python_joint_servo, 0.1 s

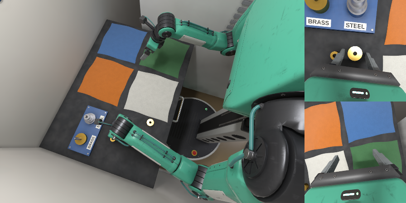R joints -2 10 -21 122 0 -92 23, 476 -165 949, 43 1 -90, 1 -100 -1, 110. L joints -6 13 -8 108 9 -78 9, 487 261 846, 38 -2 -93, -5 -100 0, 66. Torso joints 827. Base. Camera 276 290 1606, 10 -28 -96, -94 -35 0
right.servo_j([-0.032, 0.180, -0.367, 2.128, -0.006, -1.612, 0.403])
right.gripper.move(0.110)
left.servo_j([-0.112, 0.230, -0.146, 1.889, 0.155, -1.353, 0.162])
left.gripper.move(0.066)
torso.move(0.827)
base.move(0.000, 0.000, 0.000)

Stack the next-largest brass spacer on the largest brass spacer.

left.servo_j([-0.116, 0.228, -0.147, 1.868, 0.153, -1.328, 0.161])
